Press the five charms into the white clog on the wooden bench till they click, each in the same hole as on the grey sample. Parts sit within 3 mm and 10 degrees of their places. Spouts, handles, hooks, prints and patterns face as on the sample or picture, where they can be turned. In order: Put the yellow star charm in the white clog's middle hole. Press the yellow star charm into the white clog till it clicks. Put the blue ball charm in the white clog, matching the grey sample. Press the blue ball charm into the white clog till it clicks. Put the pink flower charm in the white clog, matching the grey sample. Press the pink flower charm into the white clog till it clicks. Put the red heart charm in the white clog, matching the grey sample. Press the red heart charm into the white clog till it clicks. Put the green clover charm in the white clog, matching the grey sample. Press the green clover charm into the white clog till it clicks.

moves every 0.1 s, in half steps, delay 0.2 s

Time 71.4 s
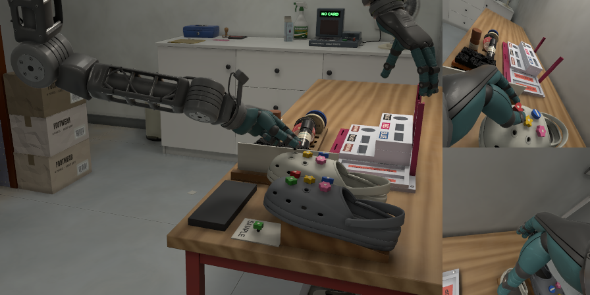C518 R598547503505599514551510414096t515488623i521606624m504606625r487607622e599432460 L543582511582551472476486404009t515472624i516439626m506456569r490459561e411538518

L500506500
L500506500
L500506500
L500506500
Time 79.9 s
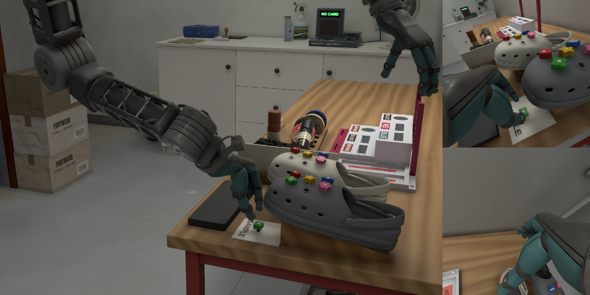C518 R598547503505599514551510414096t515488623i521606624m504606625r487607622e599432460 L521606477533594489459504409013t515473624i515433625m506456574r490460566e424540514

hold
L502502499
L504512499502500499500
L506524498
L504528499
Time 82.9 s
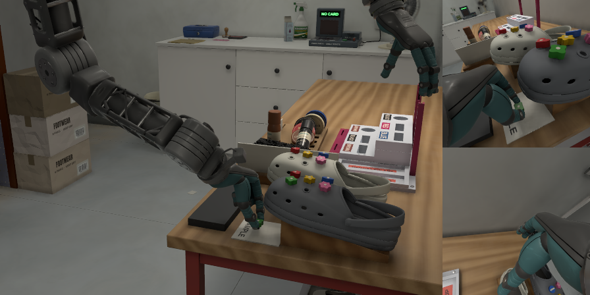C518 R598547503505599514551510414096t515488623i521606624m504606625r487607622e599432460 L522609477534593489459504409005t515468624i516439626m507456568r490458560e424540512

L500420517505534504500e491476564
L513426528505538504500e500470570
L527434540505538504500e511464572
L541446549507538502500e521458572
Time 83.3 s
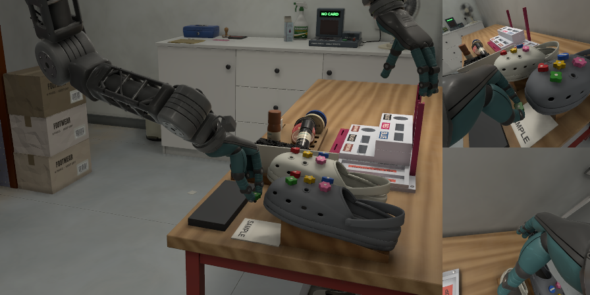C518 R598547503505599514551510414096t515488623i521606624m504606625r487607622e599432460 L520594479530595487443506418005t515468624i516440626m507456567r490459559e422537523

L551458555505538504500e527454570
L556470558504538502500e530450567
L557474560502538503500
L556480558501532502500
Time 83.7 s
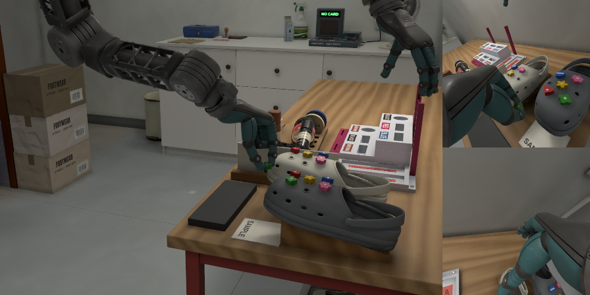C518 R598547503505599514551510414096t515488623i521606624m504606625r487607622e599432460 L527583488523596484424508436005t515468624i516440626m507456567r490459559e426529537

L552484553500524500500
L536500538500514500500
L520510523e513486510
L506512508e505496504
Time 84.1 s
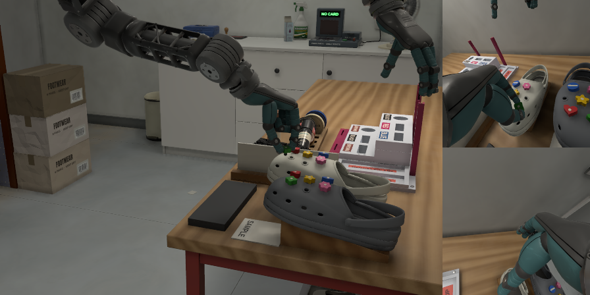C518 R598547503505599514551510414096t515488623i521606624m504606625r487607622e599432460 L539579500518596480410508456005t515468624i516440626m507456567r490459559e433518549

Le501500502
hold
hold
hold
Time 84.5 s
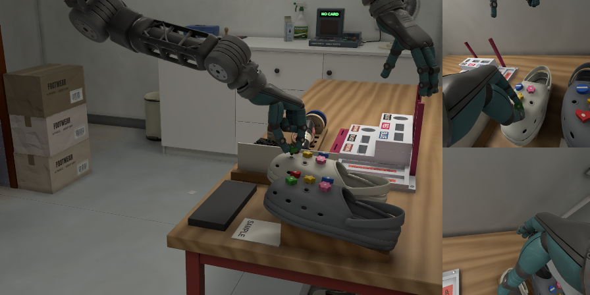C518 R598547503505599514551510414096t515488623i521606624m504606625r487607622e599432460 L541580502518596480410508457005t515468624i516439626m507456567r490459559e434518549

L498504501
L498506501502500499500
L500506500
L500506500
L500508500
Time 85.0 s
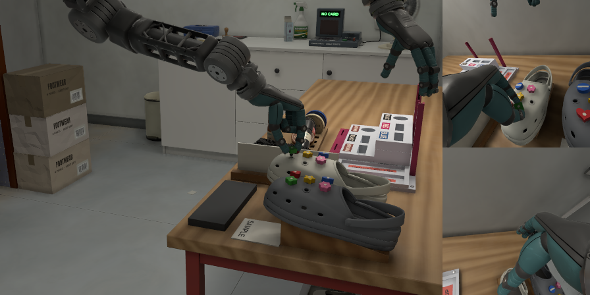C518 R598547503505599514551510414096t515488623i521606624m504606625r487607622e599432460 L541581502518596481410509457005t515468624i516439626m507456567r490459559e433518549

L498508501
L500508500
L500506500
L500504500
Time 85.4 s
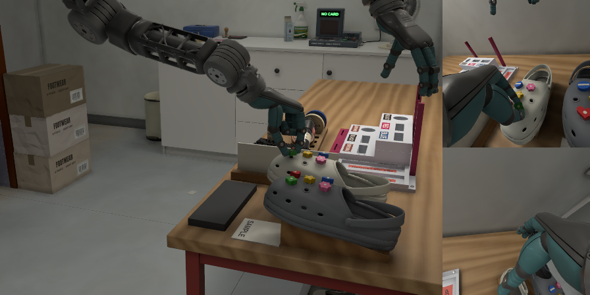C518 R598547503505599514551510414096t515488623i521606624m504606625r487607622e599432460 L541582503518596481410509457005t515468624i516440626m507456567r490459559e433519548

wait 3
Lt500497499i500503499
Lt499500500i500501500
Lt500502500i500498500
L498498501t500504500i500496500
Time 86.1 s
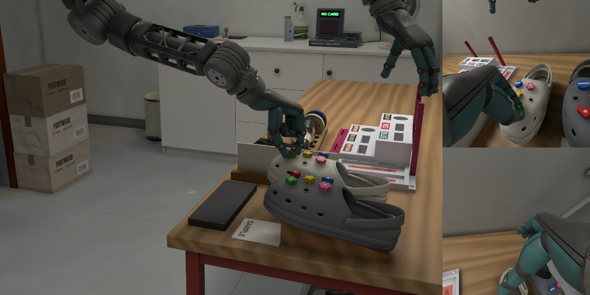C518 R598547503505599514551510414096t515488623i521606624m504606625r487607622e599432460 L541583502518596481410509457005t515468624i516439626m507456567r490459559e433519548

L500490500
L499484498t500502500i499496500m500500501r500500501
L495482494505500504500t500499500i499498500m500501503r500501504
L489486488514500509500t500499500m500502504r500501505
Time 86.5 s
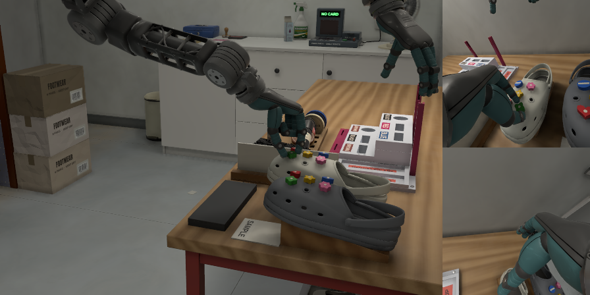C518 R598547503505599514551510414096t515488623i521606624m504606625r487607622e599432460 L541582503518596481410509457011t515472624i516436626m507456567r490459559e433519548

L484492482522500513500m500501504r500501505e529498496
L481498482525498516500i500501500e534500492
L486504488518498511500m500500502
L491508494510500507500m499499502r500500501
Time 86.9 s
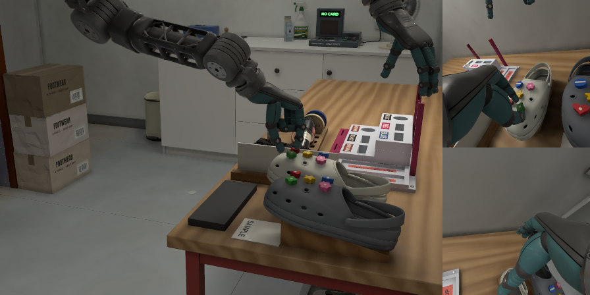C518 R598547503505599514551510414096t515488623i521606624m504606625r487607622e599432460 L539580501513599489410508458010t515471624i515434626m507458571r490460564e436518548

L496520501
L500524503501500502500
L500532503i500499500m500499501
L494540502
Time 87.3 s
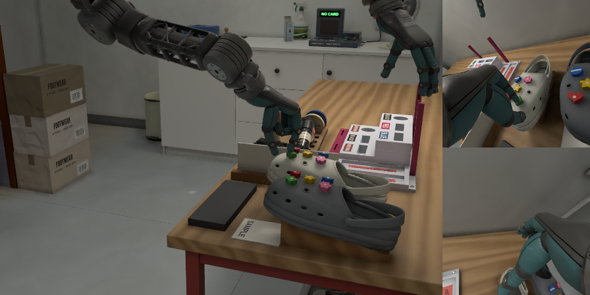C518 R598547503505599514551510414096t515488623i521606624m504606625r487607622e599432460 L537581500508600498410507458009t515471624i515437625m506457573r490460566e439519547

L492542499i499494501
L488536497i499491503
L487514492i498488504e503498500
L486492491i498486504e505492506
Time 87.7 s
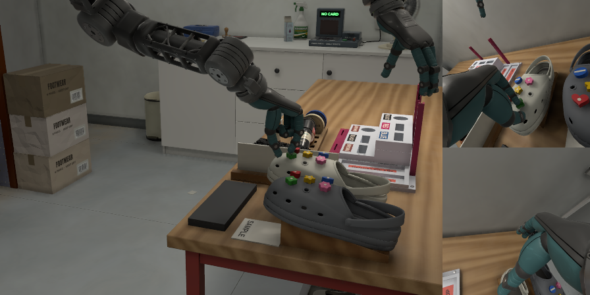C518 R599546504505599514551510414096t515488623i521606624m504606625r487607622e599432460 L538582501510599499410509458007t515471624i516443622m506456574r490460566e439519546

L491478492i498488503
L500470497i499492502
L503476498i500502500
Li501506499
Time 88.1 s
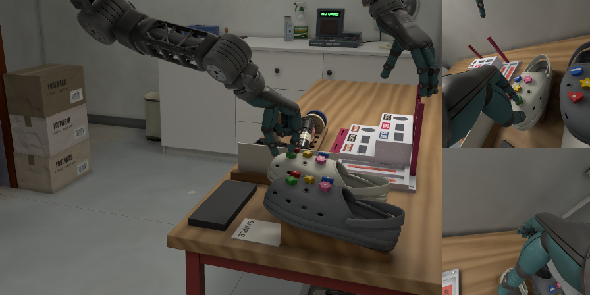C518 R598547503505599514551510414096t515488623i521606624m504606625r487607622e599432460 L536579499508600498410506458013t515471624i514429626m506456574r490460566e439518547

hold
L500500500i500503499
hold
L500494500t500503500i500498500
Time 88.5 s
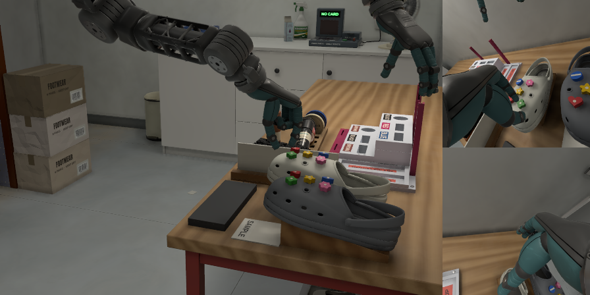C518 R598547503505599514551510414096t515488623i521606624m504606625r487607622e599432460 L536577499507600498410506458011t515471624i515433626m506456574r490460566e440518547

L499482498
L496464498t500503500
L489446496e501484514
L474430495e493480520
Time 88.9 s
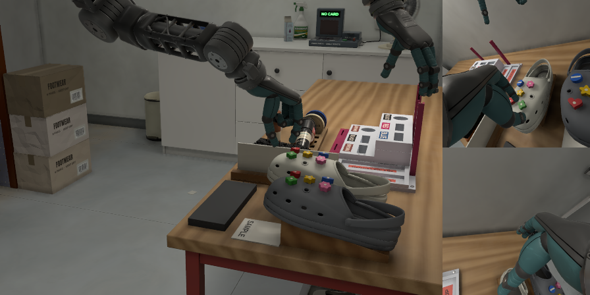C518 R598547503505599514551510414096t515488623i521606624m504606625r487607622e599432460 L536574499507600498410506458015t515474624i515433626m506456574r490460566e440517548

L455422496e479478526
L440428497e468480524
L437436499e464480522
L446450498e468484517
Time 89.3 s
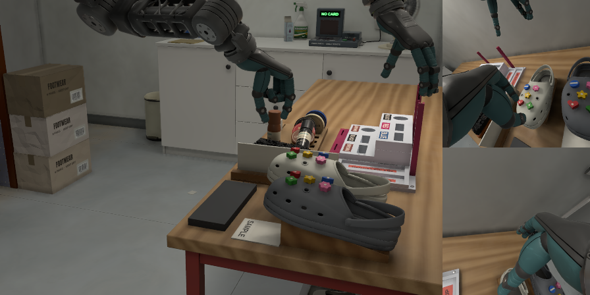C518 R598547503505599514551510414096t515488623i521606624m504606625r487607622e599432460 L528559498508600498410506458015t515475624i515432626m506456574r490460566e436513553

L459466498e477490512
L476480498
hold
L498498501
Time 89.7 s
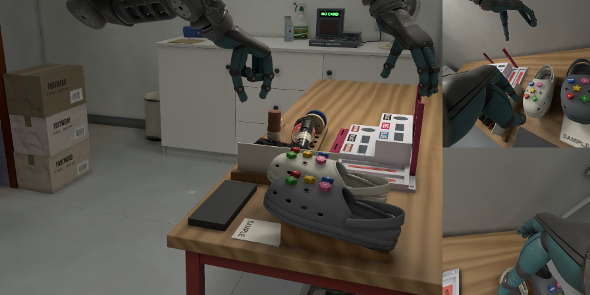C518 R598547503505599514551510414096t515488623i521606624m504606625r487607622e599432460 L520552498508600498410506458015t515475624i515432626m506456574r490460566e431511555

hold
L500500500
hold
hold
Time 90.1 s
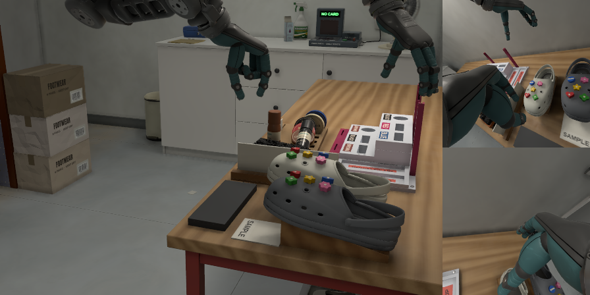C518 R598547503505599514551510414096t515488623i521606624m504606625r487607622e599432460 L519551498507600498410506458015t515475624i515432626m506456574r490460566e430510556

hold
hold
hold
hold
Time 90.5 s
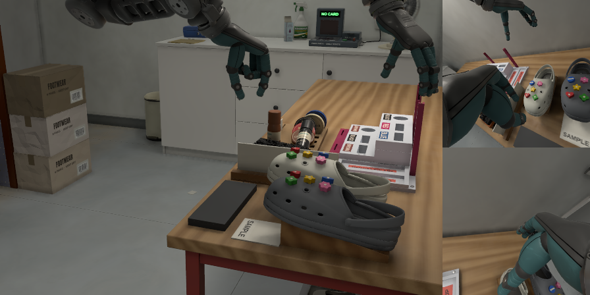C518 R598547503505599514551510414096t515488623i521606624m504606625r487607622e599432460 L519551498507600498410506458015t515475624i515432626m506456574r490460566e430511556

done
